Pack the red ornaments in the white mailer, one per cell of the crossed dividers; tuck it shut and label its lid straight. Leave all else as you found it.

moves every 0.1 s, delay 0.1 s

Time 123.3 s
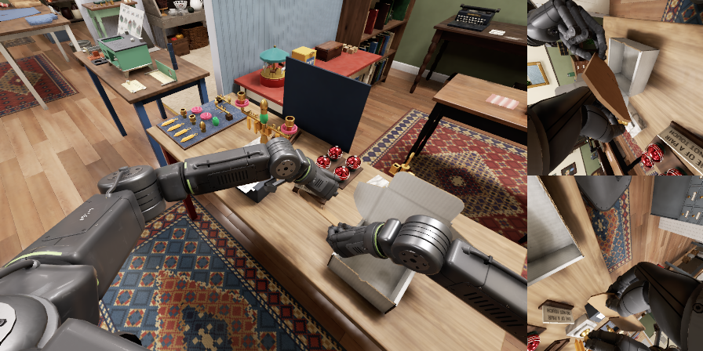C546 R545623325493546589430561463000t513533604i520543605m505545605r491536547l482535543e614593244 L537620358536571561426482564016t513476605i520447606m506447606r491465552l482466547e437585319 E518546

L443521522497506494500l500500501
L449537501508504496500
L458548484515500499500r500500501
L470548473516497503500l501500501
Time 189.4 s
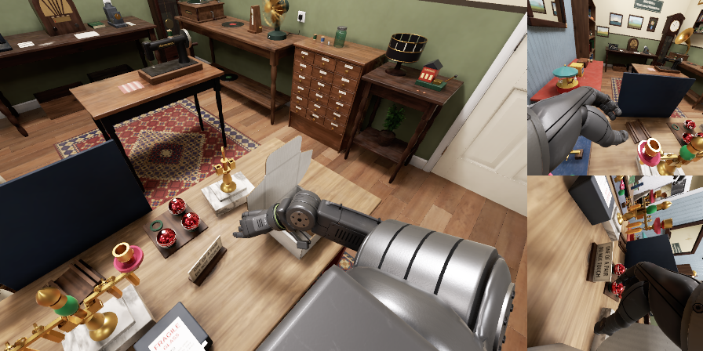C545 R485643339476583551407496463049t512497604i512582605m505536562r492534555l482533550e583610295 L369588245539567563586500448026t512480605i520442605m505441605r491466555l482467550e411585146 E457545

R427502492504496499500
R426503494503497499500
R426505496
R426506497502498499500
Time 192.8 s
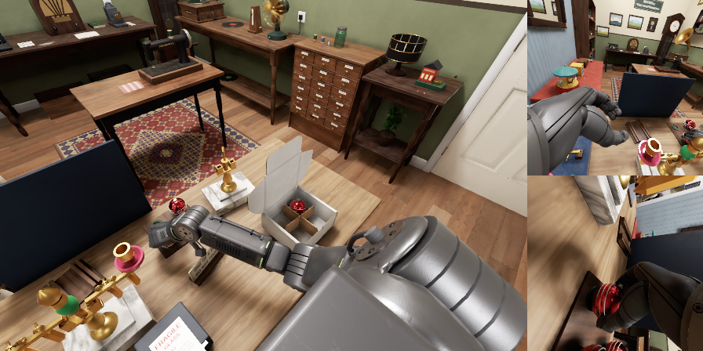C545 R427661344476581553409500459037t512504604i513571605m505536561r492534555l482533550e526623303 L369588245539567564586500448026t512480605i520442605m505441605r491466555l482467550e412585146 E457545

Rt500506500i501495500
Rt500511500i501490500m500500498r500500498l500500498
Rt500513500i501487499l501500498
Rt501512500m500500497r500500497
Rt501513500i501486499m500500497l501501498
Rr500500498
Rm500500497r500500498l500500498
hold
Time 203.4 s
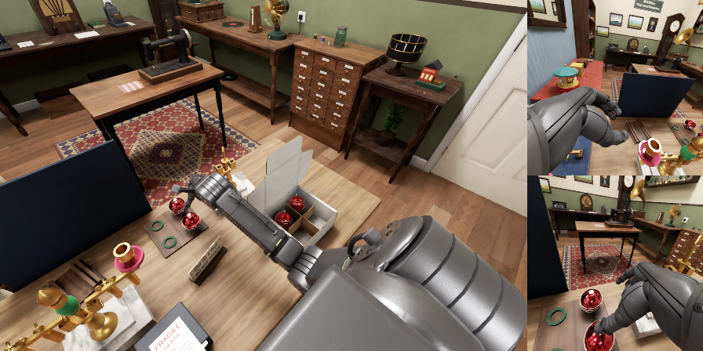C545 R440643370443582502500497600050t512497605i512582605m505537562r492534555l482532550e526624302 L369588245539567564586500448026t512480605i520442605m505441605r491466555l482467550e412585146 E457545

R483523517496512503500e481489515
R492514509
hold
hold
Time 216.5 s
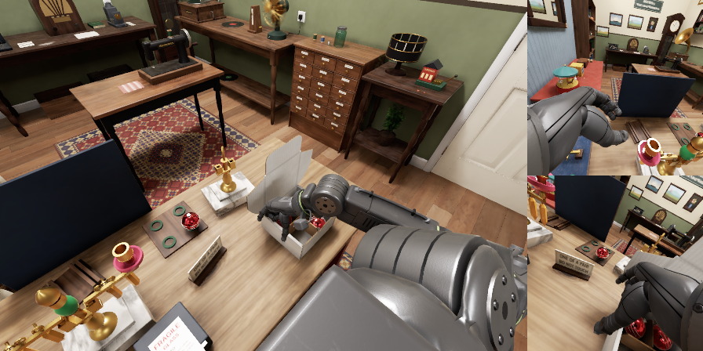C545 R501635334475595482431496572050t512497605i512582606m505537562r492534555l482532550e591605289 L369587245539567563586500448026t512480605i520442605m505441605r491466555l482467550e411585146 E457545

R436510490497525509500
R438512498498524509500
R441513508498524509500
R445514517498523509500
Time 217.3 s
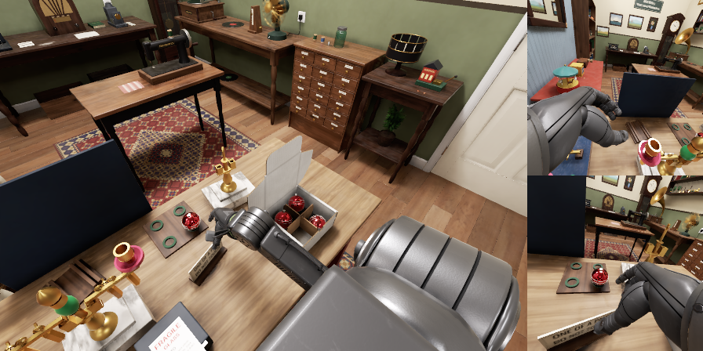C545 R462643340451587495480494598050t512497605i512582606m505537562r492534555l482532550e548630281 L369588245539567563586500448026t512480605i520442605m505441605r491466555l482467550e412585146 E457545

R473516550496523509500e466497533
R478515547496521508500e468496529
R485511534496515505500e477495522
R493507520e487497513
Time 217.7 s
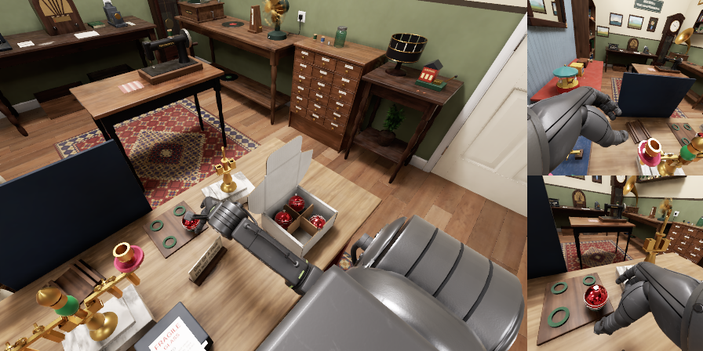C545 R453647354443582504502497600050t512497605i512582606m505537562r492534555l482532550e540629288 L369588245539567563586500448026t512480605i520442605m505441605r491466555l482467550e412585146 E457545

R500504509499504501500
hold
hold
hold
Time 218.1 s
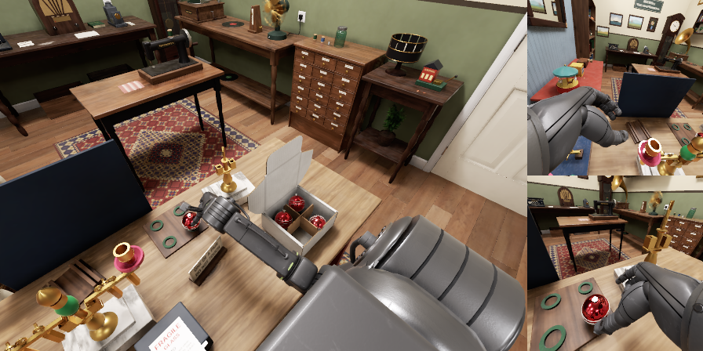C545 R451648359442581506510500599050t512497605i512582606m505537562r492534555l482532550e536628292 L369588245539567564586500448026t512480605i520442605m505441605r491466555l482467550e412585146 E457545

hold
hold
R502501501
R503501501
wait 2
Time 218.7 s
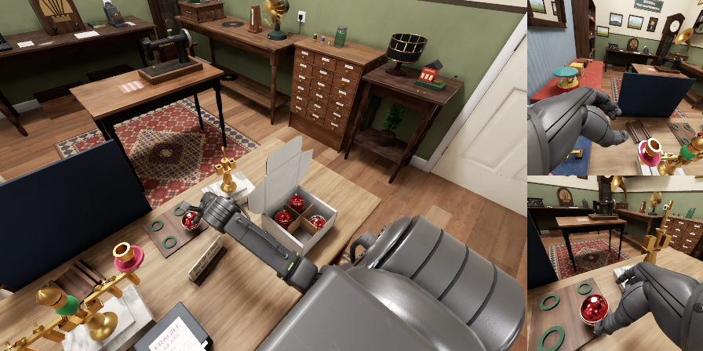C545 R451648359442581506510500599050t512497605i512582606m505537562r492534555l482532550e537628292 L369588245539567563586500448026t512480605i520442605m505441605r491466555l482467550e412585146 E457545

hold
R496510500
R490520501e495498506
R486527502e494497510
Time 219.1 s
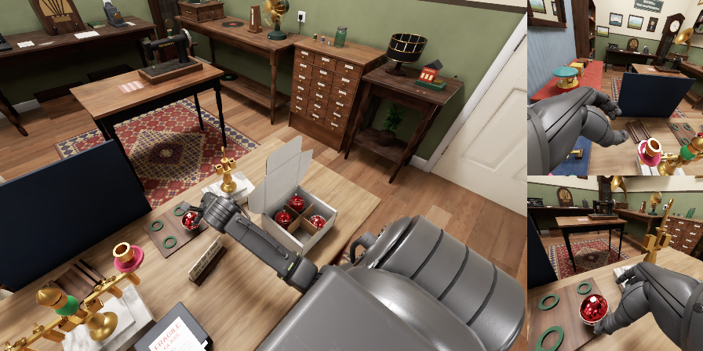C545 R450650359442581506510500599050t512497605i512582606m505537562r492534555l482532550e536628292 L369588245539567564586500448026t512480605i520442605m505441605r491466555l482467550e412585146 E457545

R486528502e493497510
R487526502e490498506
R488522501e491497506
R492515501
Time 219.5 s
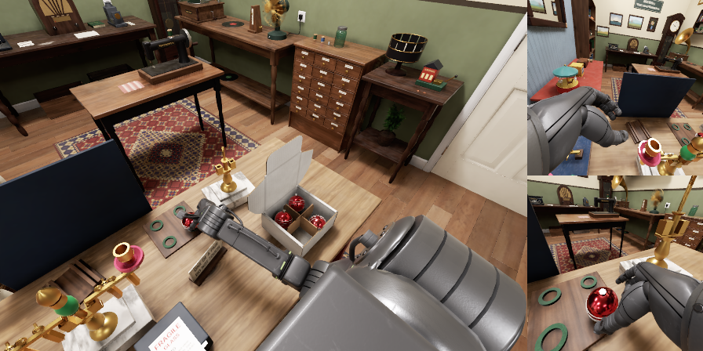C545 R445659360442581506510500599050t512497605i512582606m505537562r492534555l482532550e533627294 L369588245539567563586500448026t512480605i520442605m505441605r491466555l482467550e412585146 E457545

hold
R500503500
hold
hold
R501501500
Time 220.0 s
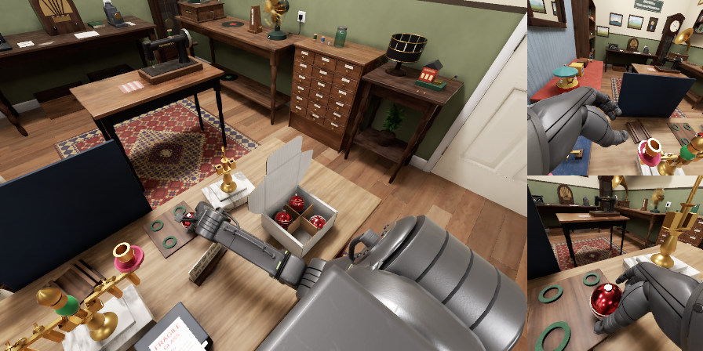C545 R444661360442581506510500599050t512497605i512582606m505537562r492534555l482532550e532627295 L369588245539567563586500448026t512480605i520442605m505441605r491466555l482467550e412585146 E457545

Rt500502500i500498500
Rt500504500i500496500
R501502500t500504500
Rt500504500i500497500
Rt500503500i500497500
R501501500t500503500i500497500
Rt500503500i500497500
Rt500503500i500497500
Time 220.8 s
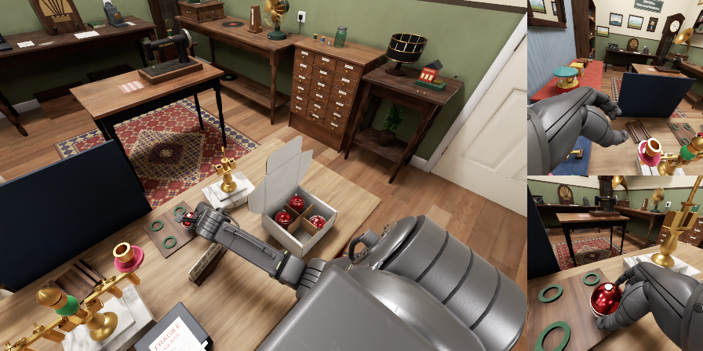C545 R444661360442581506510500599040t513503605i512576606m505537562r492534555l482532550e532627295 L369588245539567563586500448026t512480605i520442605m505441605r491466555l482467550e412585146 E457545

Rt500503500i500497500
Rt500503500i500497500
Rt500498500i500497500
Rt500502500l500500499
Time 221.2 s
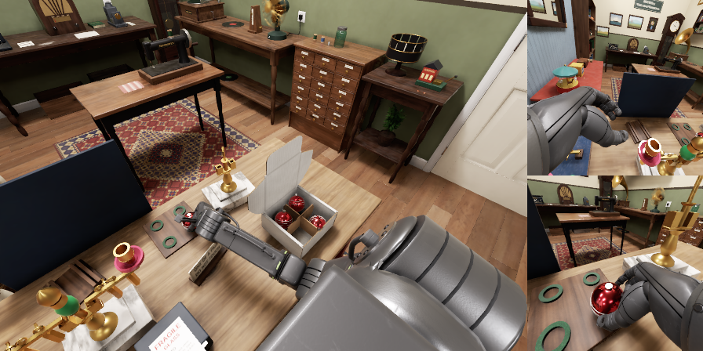C545 R444661360442581506510500599037t513505605i512573606m505537562r492534555l482532550e532627295 L369588245539567563586500448026t512480605i520442605m505441605r491466555l482467550e412585146 E457545

Rt501508500i501493500m500500498r500500498l500500498
Rt501513500i501490500m500500497l501500498
Rr500500497l501501498
Rt500513499i500489499m500500497l501501498
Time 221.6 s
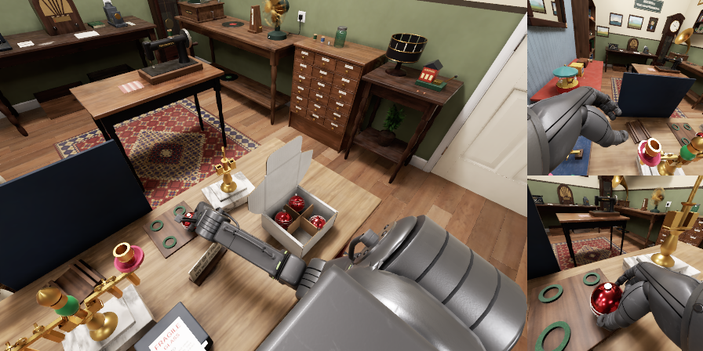C545 R444661360442581506510500599035t513506605i513572606m505537560r492534554l482532549e532627295 L369588245539567563586500448026t512480605i520442605m505441605r491466555l482467550e412585146 E457545

Rt500512499r500500498l501500498
R501493500i501488499m500500497r500500498l500500498
R501479500r500500498l500500498
R504464495500498502500
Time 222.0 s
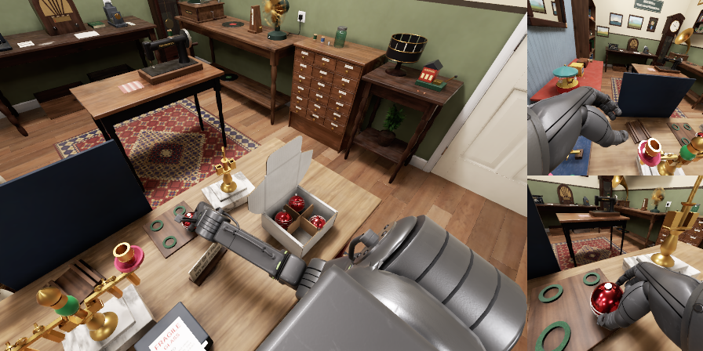C545 R444660360442581506510500599035t513507605i512571605m505537557r492534551l482533546e532627295 L369588245539567563586500448026t512480605i520442605m505441605r491466555l482467550e412585146 E457545

R510454487500495505500m500500498r500500498l500500498
R517454473501492509500e535501498
R523460458501490512500
R526468446501489513500m500501498r500501498l500501499
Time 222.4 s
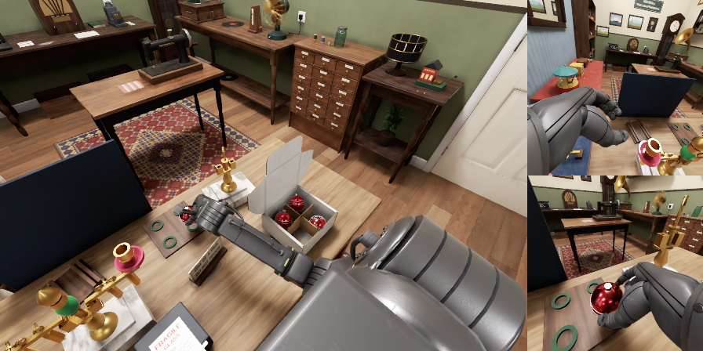C545 R447646355437578504505499600035t513507605i513571605m505537555r492534549l482533544e542627294 L369588245539567563585500448026t512480605i520442605m505441605r491466555l482467550e412585146 E457545

R527472439500490513500
R527473437500493510500
R526473437499495507500e538497464
R524474441499497504500e531496466
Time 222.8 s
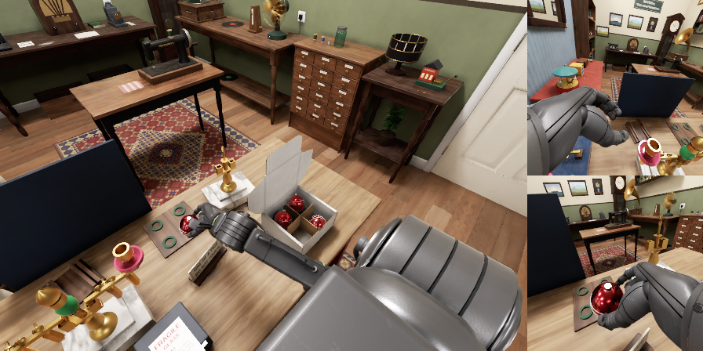C545 R455636336428569498496499600035t513507605i513571605m505538553r492535548l482534543e556628283 L369588245539567563585500448026t512480605i520442605m505441605r491466555l482467550e411585146 E457545

R522477448e525495471
R517483461e517497477
Re509498487
R505497490
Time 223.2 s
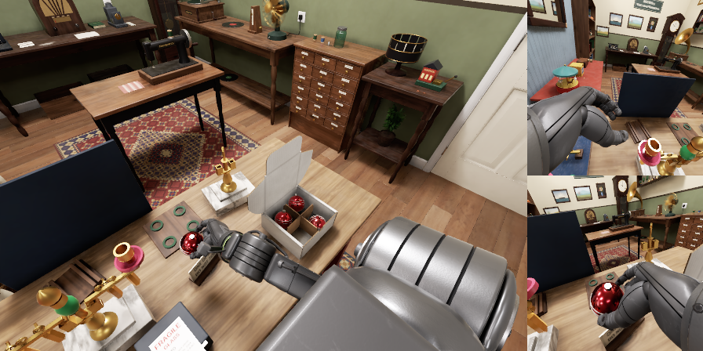C545 R461629321426567496494499600035t513507605i513571605m505538553r492535548l482534543e562627276 L369588245539567563585500448026t512480605i520442605m505441605r491466555l482467550e411585146 E457545

hold
hold
hold
hold
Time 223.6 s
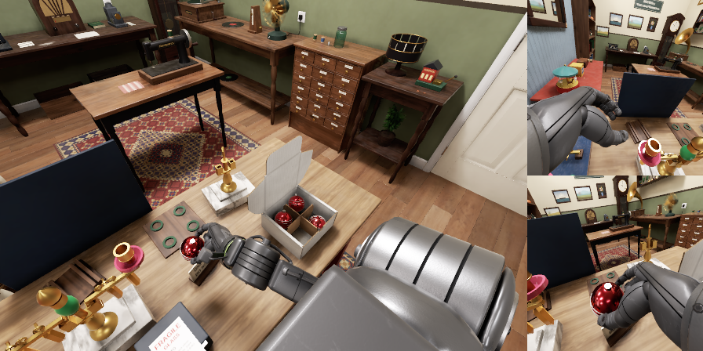C545 R462628318426567495494500600035t513507605i513571605m505538553r492535548l482534543e563626274 L369588245539567563586500448026t512480605i520442605m505441605r491466555l482467550e411585146 E457545

hold
hold
R501501499
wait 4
B497496500
B493488500
B488478500
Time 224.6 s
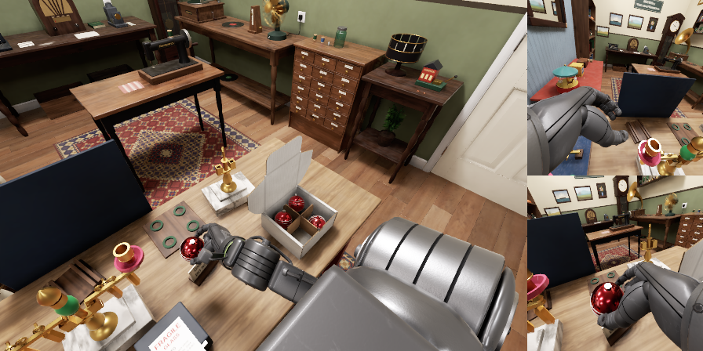C545 R462628318426567495494500600035t513507605i513571605m505538553r492535548l482534543e565626274 L369588245539567564585500448026t512480605i520442605m505441605r491466555l482467550e414585147 E457545

Rt502512499r500501499l500501499 B483469500
B478462501
B474455501
B471449501
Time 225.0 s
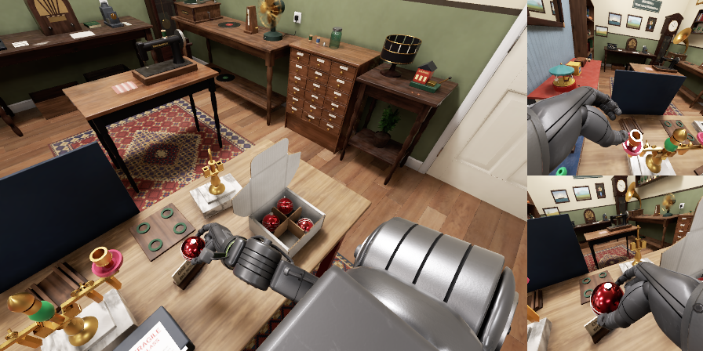C545 R462628318426567495494500600035t513507605i513571605m505538553r492535547l482535543e565626274 L369588245539567563585500448026t512480605i520442605m505441605r491466555l482467550e412585146 E457545

B468444500
B466440500
B464438501
B464438501
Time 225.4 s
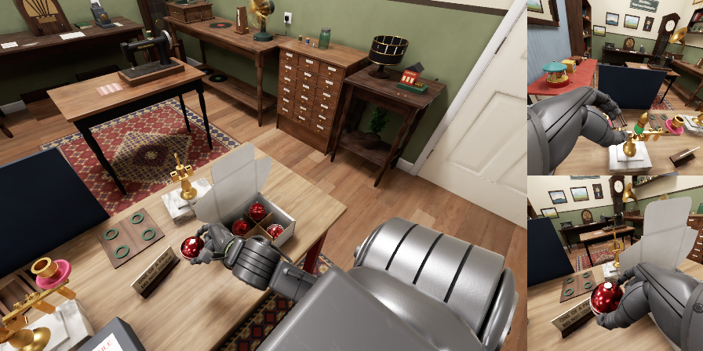C545 R462628318426567495494500600035t514507605i513571605m505538553r492536547l482535542e568626275 L369588245539567563585500448026t512480605i520442605m505441605r491466555l482467550e416585147 E457545

B464439501
Rt499512499r499501500 B466440500
B468443501
B471448501
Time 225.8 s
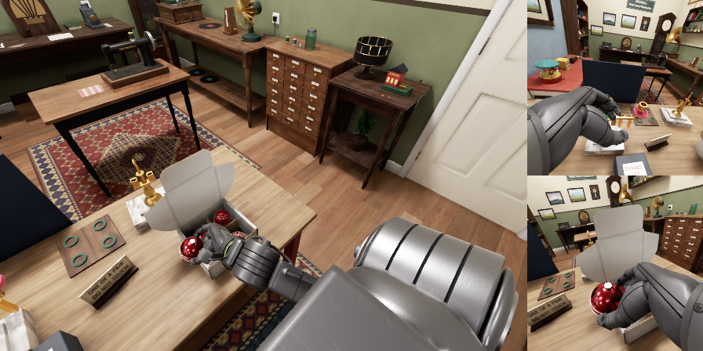C545 R461628318426567495493500600035t513507604i513571605m505538553r492536547l482535542e566627275 L368588245539567564586500448026t512480605i520442605m505441605r491466555l482467550e414585147 E457545

B474455501
B478462500
B482469500
B487477500
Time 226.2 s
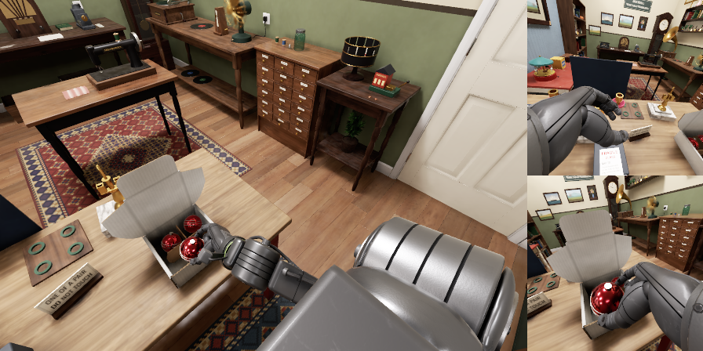C545 R461628318426567495493500600035t512507604i513571605m505538553r491536547l482535542e562626273 L368587245538567563586500448026t512480605i520442605m505441605r491466555l482467550e410585146 E457545

B492486500
hold
hold
Rt502512499
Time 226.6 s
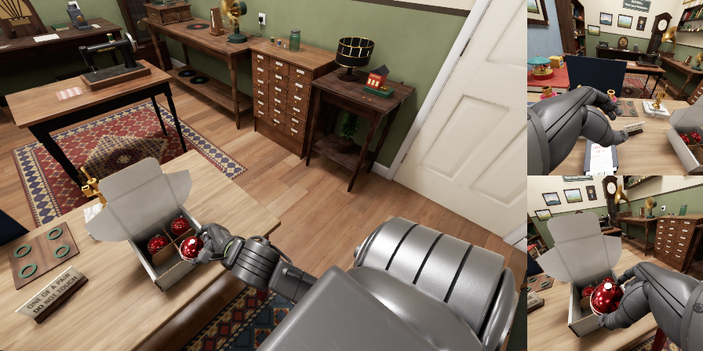C545 R461628318426567495493500600035t512507604i513571605m505538553r491536547l482535542e562627274 L368587245538567563586500448026t512480605i520442605m505441605r491466555l482467550e410585146 E457545

hold
hold
hold
hold
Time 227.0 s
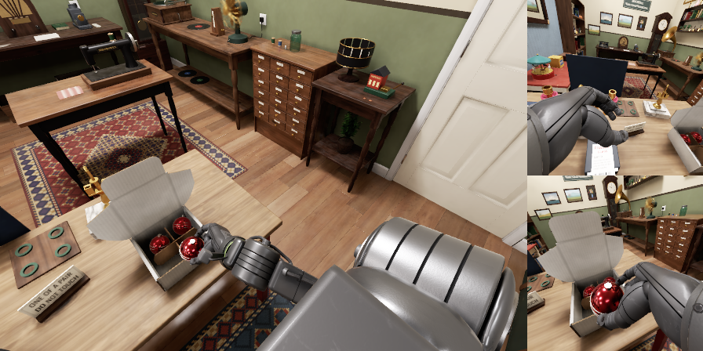C545 R462628318426567495494500600035t514507604i513571605m505538553r491536547l482535542e563626274 L369588245539567564585500448026t512480605i520442605m505441605r491466555l482467550e412585146 E457545

hold
R496503502502495498500
R492505504505489495500
R488506507508483493500
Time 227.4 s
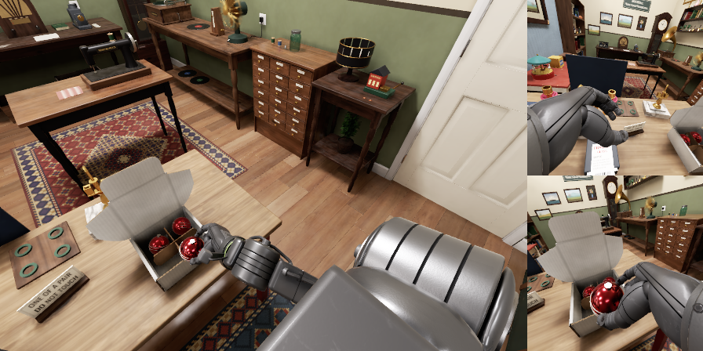C545 R461628318427568494491499600035t514507604i513571605m505538553r491536547l482535542e563626277 L369588245539567564586500448026t512480605i520442605m505441605r491466555l482467550e412585146 E457545

R487507508509480492500
R486507508509479492500t500512500
R487507507509479491500
R487506506510479491500
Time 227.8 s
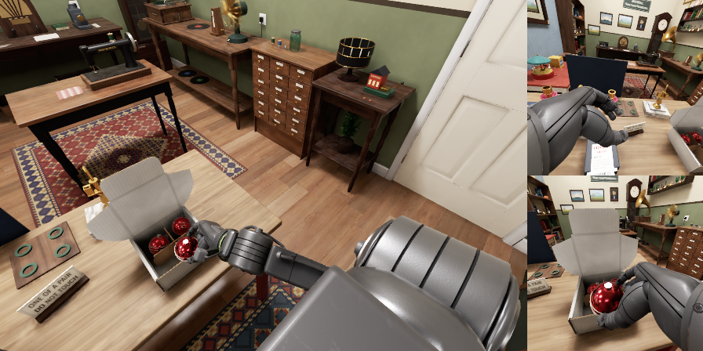C545 R456631320435575486469491595035t514507604i513571605m505538553r491536547l482535542e563624291 L369588245539567563586500448026t512480605i520442605m505441605r491466555l482467550e411585146 E457545

R488505506510478491500
R489505505510478491500
R489505505510479491500
R490505504510479491500
